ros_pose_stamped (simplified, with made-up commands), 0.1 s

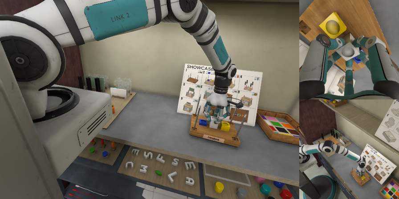R 536 -482 79, -5 -6 -100, 8 100 -6, 36, tips 0 -28 147, 24 -8 146, 15 20 146, -15 20 146, -24 -9 146. Base. Camera -138 -282 486, 87 20 -46, 25 -97 6
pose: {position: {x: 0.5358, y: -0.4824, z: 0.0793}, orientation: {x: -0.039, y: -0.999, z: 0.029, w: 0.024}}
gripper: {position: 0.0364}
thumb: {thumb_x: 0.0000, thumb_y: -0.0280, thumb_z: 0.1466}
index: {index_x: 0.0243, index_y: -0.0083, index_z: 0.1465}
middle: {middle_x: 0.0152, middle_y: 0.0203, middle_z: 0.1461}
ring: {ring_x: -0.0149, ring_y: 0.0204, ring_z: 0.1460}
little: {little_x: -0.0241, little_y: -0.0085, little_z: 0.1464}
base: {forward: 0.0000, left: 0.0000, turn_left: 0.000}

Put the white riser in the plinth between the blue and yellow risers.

pose: {position: {x: 0.5343, y: -0.4835, z: 0.0779}, orientation: {x: -0.039, y: -0.999, z: 0.017, w: 0.011}}
gripper: {position: 0.0213}
thumb: {thumb_x: 0.0000, thumb_y: -0.0129, thumb_z: 0.1396}
index: {index_x: 0.0042, index_y: -0.0031, index_z: 0.1364}
middle: {middle_x: 0.0140, middle_y: 0.0055, middle_z: 0.1409}
ring: {ring_x: -0.0136, ring_y: 0.0056, ring_z: 0.1400}
little: {little_x: -0.0052, little_y: -0.0042, little_z: 0.1364}
base: {forward: 0.0001, left: 0.0000, turn_left: 0.000}
